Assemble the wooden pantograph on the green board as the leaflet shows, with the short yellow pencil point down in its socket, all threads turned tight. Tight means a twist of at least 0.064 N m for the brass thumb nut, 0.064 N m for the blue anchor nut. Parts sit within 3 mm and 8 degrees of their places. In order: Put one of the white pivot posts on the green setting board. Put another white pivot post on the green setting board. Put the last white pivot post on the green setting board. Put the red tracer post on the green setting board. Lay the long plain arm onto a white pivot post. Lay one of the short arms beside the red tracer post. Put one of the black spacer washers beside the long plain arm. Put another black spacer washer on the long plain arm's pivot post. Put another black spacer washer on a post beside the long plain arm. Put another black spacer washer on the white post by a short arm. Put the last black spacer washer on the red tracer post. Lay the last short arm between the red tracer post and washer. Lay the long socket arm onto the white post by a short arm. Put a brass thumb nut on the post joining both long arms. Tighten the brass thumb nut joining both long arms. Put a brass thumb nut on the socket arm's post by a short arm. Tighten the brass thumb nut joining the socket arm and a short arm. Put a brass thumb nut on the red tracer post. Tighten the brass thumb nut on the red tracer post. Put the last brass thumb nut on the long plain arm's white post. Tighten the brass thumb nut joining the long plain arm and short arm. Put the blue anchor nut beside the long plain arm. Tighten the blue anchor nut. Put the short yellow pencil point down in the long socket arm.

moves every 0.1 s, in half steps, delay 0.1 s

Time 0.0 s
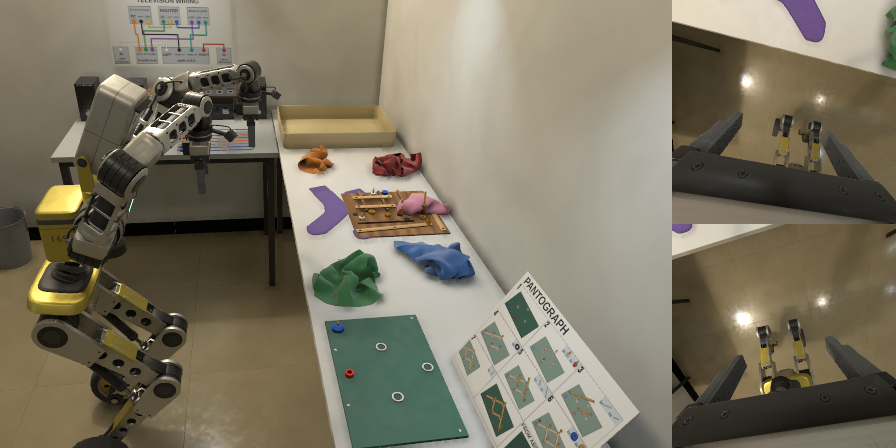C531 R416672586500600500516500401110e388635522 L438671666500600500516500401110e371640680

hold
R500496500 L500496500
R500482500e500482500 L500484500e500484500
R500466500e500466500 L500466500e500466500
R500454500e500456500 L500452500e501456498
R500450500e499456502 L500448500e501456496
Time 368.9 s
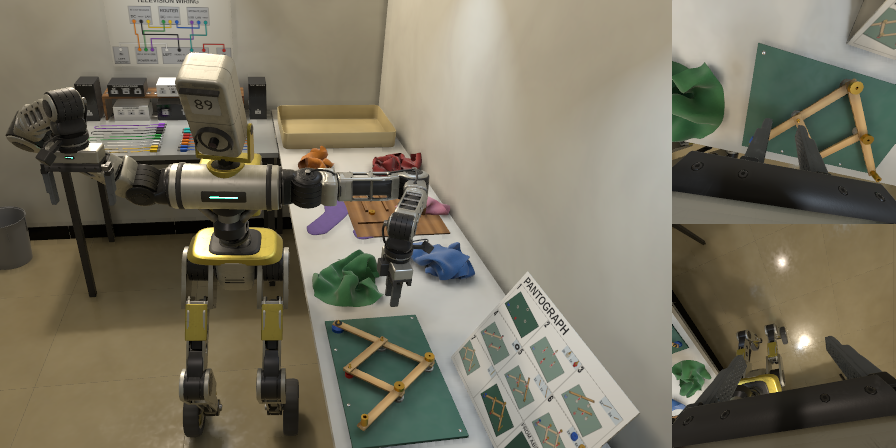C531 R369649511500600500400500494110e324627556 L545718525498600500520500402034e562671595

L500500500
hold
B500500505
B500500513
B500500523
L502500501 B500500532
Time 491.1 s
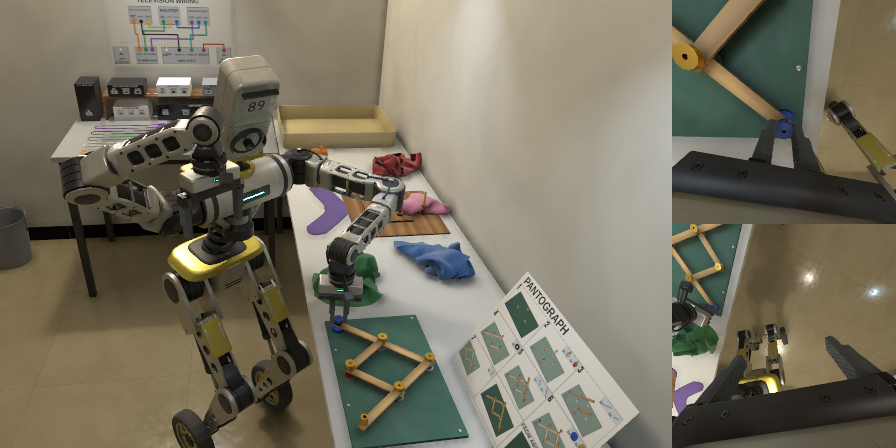C531 R443649491500600500430500429110e379627496 L512741530500600500402500520023e545679594

hold
hold
L500504500500502500511
L500502500500494500500
L500500500500452500500
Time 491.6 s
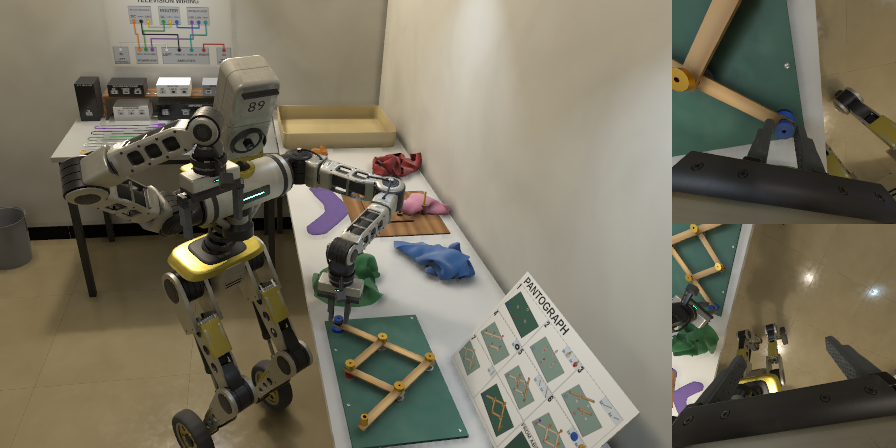C531 R443649491500600500430500429110e379627496 L512742530500600500403500525034e545679594

L500498500500406500500
L500498500500386500500e499496497
L500500500500382500500
L500500500500380500500
L500500500500380500500
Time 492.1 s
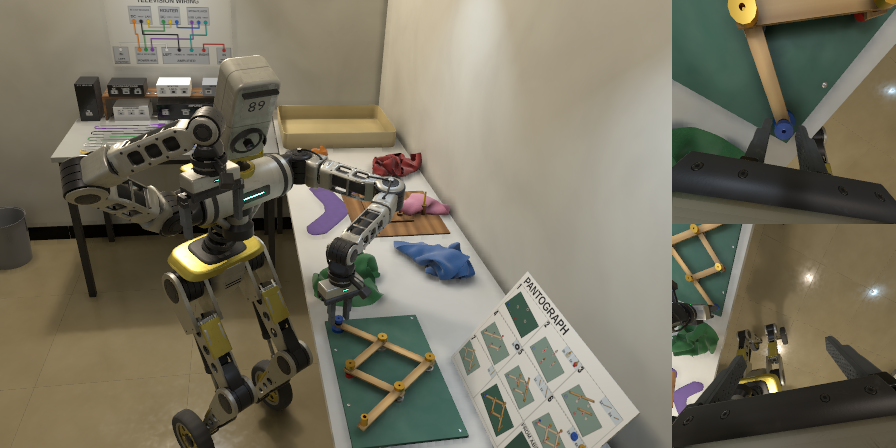C531 R443649491500600500430500429110e379627496 L512741530500600500420500441034e545678594

L500500500500382500500
L500500500500382500500
L500500500500380500500
L500500500500380500500e503496503
L500500500498382499500
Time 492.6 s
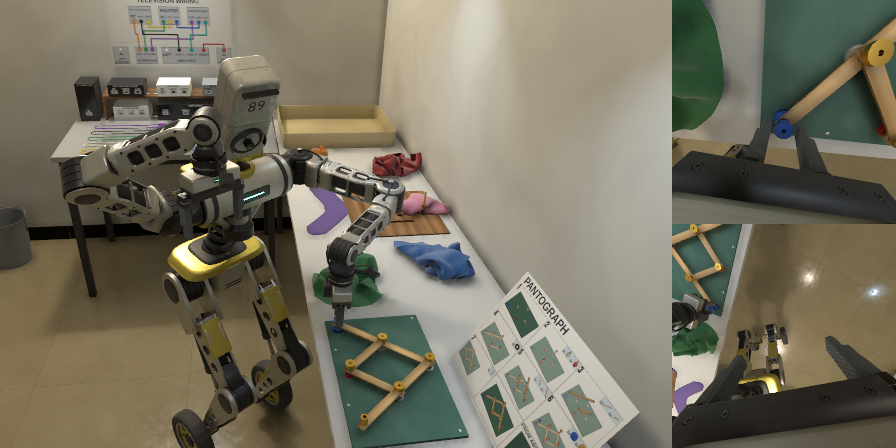C531 R443649491500600500430500429110e380628496 L512741530500600500527500404034e545679594

L500500500500382500500
L500498500500380500500
L500502500500380500500
L500502500500382500500
L500500500500382500500
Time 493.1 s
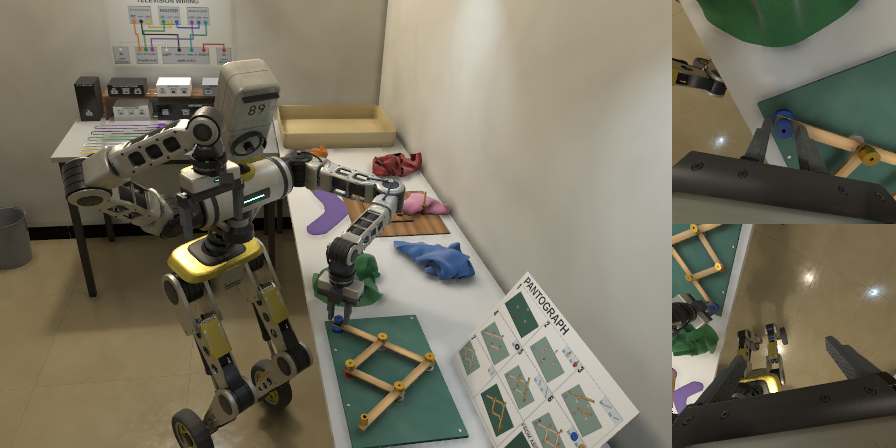C531 R443649491500600500430500429110e380628496 L512742530500600500598500480034e545680594

L500500500500382500500
L500500500500382500500
L500500500500380500500
L500500500500380500500
L500500500500382500500
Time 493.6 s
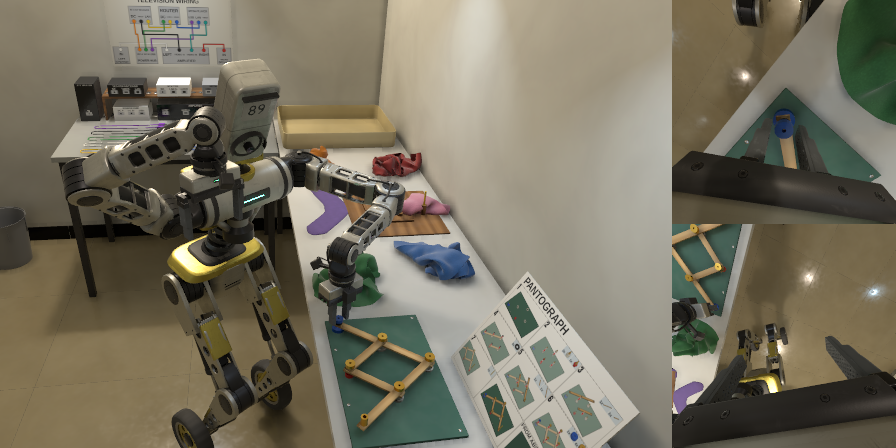C531 R443649491500600500430500429110e380628496 L512741530500600500563500578034e546682595

L500500500500382500500
L500500500500380500500
L500500500500380500500
L500500500502382501500
L500500500502390501500
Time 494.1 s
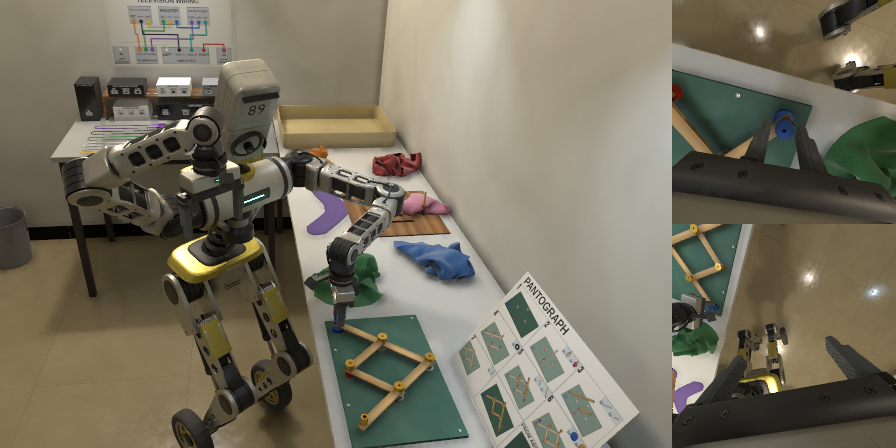C531 R443649491500600500430500429110e380628496 L512741530500600500470500595034e546683595

L498500499500430500500
L500502500500474500500
L500502500500496500500
L500500500
hold
hold
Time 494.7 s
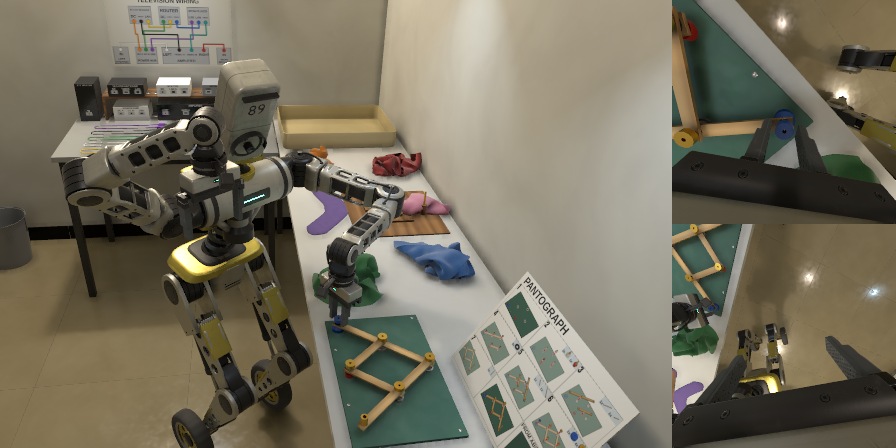C531 R443649491500600500430500429110e380628496 L512741530500600500434500575034e545684595

hold
L500500500500500500467
hold
hold
hold
L500500500500526500500
